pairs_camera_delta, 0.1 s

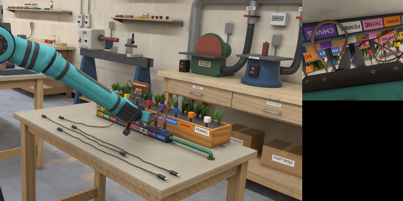R -20 87 1585, 38 21 90, -90 -15 41, 13. Camera 505, 6 -97 -22

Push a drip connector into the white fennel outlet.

position x=+0 y=-1 z=+0 rotation rx=-0.3 ry=+0.1 rz=+0.0 grip=-13
